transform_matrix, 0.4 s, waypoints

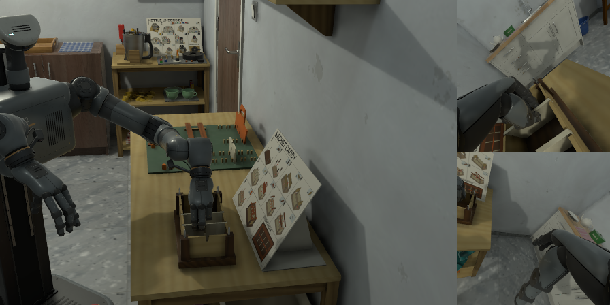R 535 -336 273, 0 0 -100, 100 0 0, 96, tips 17 -13 122, 29 106 123, 6 107 125, -18 107 121. L 673 51 91, 3 -3 -100, -60 80 -4, 1, tips 16 -38 124, 24 -56 125, 6 -56 125, -14 -43 56. Base. Camera 1363 -1011 879, -45 80 -40, 87 49 2
right matrix: 0.000 1.000 -0.001 0.535 1.000 0.000 0.000 -0.336 0.000 -0.001 -1.000 0.273; gripper: 0.096; thumb: 0.017 -0.013 0.122; index: 0.029 0.106 0.123; middle: 0.006 0.107 0.125; ring: -0.018 0.107 0.121
left matrix: -0.800 -0.599 0.032 0.673 -0.600 0.799 -0.029 0.051 -0.008 -0.043 -0.999 0.091; gripper: 0.001; thumb: 0.016 -0.038 0.124; index: 0.024 -0.056 0.125; middle: 0.006 -0.056 0.125; ring: -0.014 -0.043 0.056
base: 0.000 0.000 0.000

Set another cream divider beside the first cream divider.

left matrix: -0.799 -0.600 0.032 0.673 -0.601 0.799 -0.030 0.051 -0.008 -0.043 -0.999 0.091; gripper: 0.010; thumb: 0.016 -0.032 0.124; index: 0.025 -0.062 0.125; middle: 0.006 -0.062 0.125; ring: -0.014 -0.043 0.057
